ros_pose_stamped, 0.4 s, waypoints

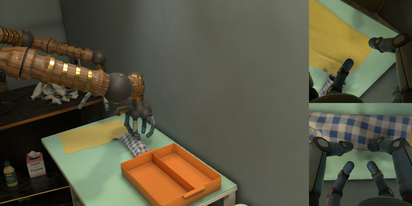R 711 -19 70, 0 0 -100, 73 68 -1, 50, tips 0 -35 179, 34 0 179, 0 35 179, -35 0 179. L 681 335 109, 0 -1 -100, 29 96 -1, 53, tips 0 37 179, 146 0 157, 0 -36 179, -146 0 157. Base. Camera 31 -1411 900, 44 80 -40, 86 -51 -7
right_pose: {position: {x: 0.7115, y: -0.0192, z: 0.0698}, orientation: {x: -0.401, y: -0.916, z: 0.003, w: 0.001}}
right_gripper: {position: 0.0501}
right_thumb: {thumb_x: 0.0000, thumb_y: -0.0347, thumb_z: 0.1789}
right_index: {index_x: 0.0344, index_y: -0.0005, index_z: 0.1785}
right_middle: {middle_x: 0.0002, middle_y: 0.0350, middle_z: 0.1794}
right_ring: {ring_x: -0.0350, ring_y: 0.0003, ring_z: 0.1793}
left_pose: {position: {x: 0.6806, y: 0.3345, z: 0.1093}, orientation: {x: 0.149, y: 0.989, z: -0.003, w: 0.001}}
left_gripper: {position: 0.0535}
left_thumb: {thumb_x: 0.0000, thumb_y: 0.0367, thumb_z: 0.1790}
left_index: {index_x: 0.1457, index_y: -0.0002, index_z: 0.1573}
left_middle: {middle_x: 0.0004, middle_y: -0.0364, middle_z: 0.1788}
left_ring: {ring_x: -0.1456, ring_y: 0.0000, ring_z: 0.1574}
base: {forward: 0.0000, left: 0.0000, turn_left: 0.000}

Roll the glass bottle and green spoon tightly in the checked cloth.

right_pose: {position: {x: 0.7299, y: -0.0200, z: 0.0895}, orientation: {x: -0.402, y: -0.916, z: 0.001, w: -0.002}}
right_gripper: {position: 0.0504}
right_thumb: {thumb_x: 0.0000, thumb_y: -0.0347, thumb_z: 0.1790}
right_index: {index_x: 0.0353, index_y: -0.0001, index_z: 0.1790}
right_middle: {middle_x: 0.0002, middle_y: 0.0350, middle_z: 0.1788}
right_ring: {ring_x: -0.0351, ring_y: 0.0001, ring_z: 0.1793}
left_pose: {position: {x: 0.6807, y: 0.3345, z: 0.1088}, orientation: {x: 0.149, y: 0.989, z: -0.003, w: 0.000}}
left_gripper: {position: 0.0534}
left_thumb: {thumb_x: 0.0000, thumb_y: 0.0360, thumb_z: 0.1790}
left_index: {index_x: 0.1454, index_y: -0.0002, index_z: 0.1575}
left_middle: {middle_x: 0.0004, middle_y: -0.0366, middle_z: 0.1788}
left_ring: {ring_x: -0.1454, ring_y: 0.0000, ring_z: 0.1575}
base: {forward: -0.0001, left: -0.0001, turn_left: 0.000}
